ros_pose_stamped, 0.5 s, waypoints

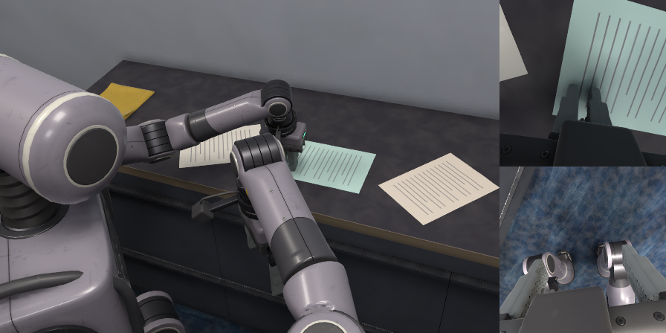R 361 -57 701, 0 0 -100, 0 -100 0, 94. L 557 330 550, 14 14 -98, 74 -67 1, 15. Camera 186 -617 1372, 22 75 -63, 93 -34 -9
right_pose: {position: {x: 0.3611, y: -0.0567, z: 0.7007}, orientation: {x: -1.000, y: 0.000, z: 0.000, w: 0.000}}
right_gripper: {position: 0.0940}
left_pose: {position: {x: 0.5568, y: 0.3298, z: 0.5504}, orientation: {x: -0.909, y: -0.405, z: -0.095, w: 0.036}}
left_gripper: {position: 0.0149}

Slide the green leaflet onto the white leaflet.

right_pose: {position: {x: 0.3613, y: -0.0564, z: 0.7006}, orientation: {x: -1.000, y: 0.000, z: 0.000, w: 0.000}}
left_pose: {position: {x: 0.5484, y: 0.3210, z: 0.5444}, orientation: {x: -0.903, y: -0.421, z: -0.081, w: 0.034}}
left_gripper: {position: 0.0150}
